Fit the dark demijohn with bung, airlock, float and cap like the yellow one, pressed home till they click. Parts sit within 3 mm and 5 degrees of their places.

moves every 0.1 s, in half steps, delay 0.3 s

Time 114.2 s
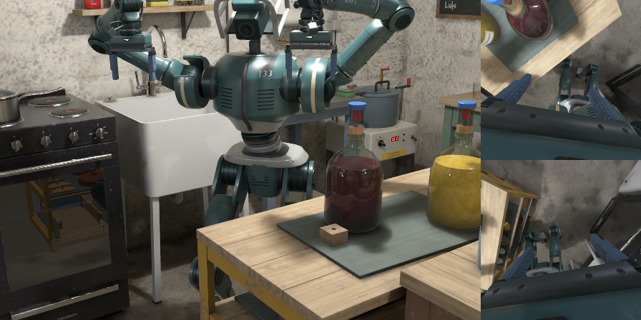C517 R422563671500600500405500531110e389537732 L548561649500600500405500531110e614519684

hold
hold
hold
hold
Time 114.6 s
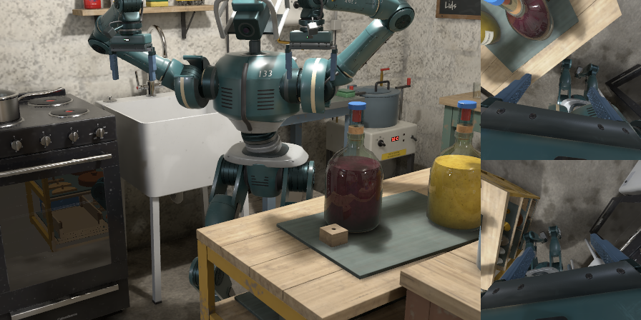C517 R422563671500600500405500531110e389537732 L548561649500600500405500531110e614519684

hold
hold
hold
hold
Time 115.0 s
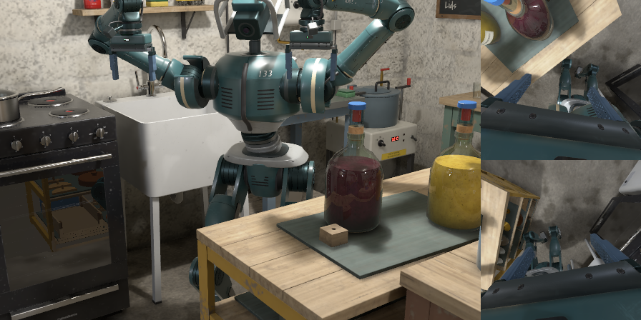C517 R422563671500600500405500531110e389537732 L548561649500600500405500531110e614519684

done
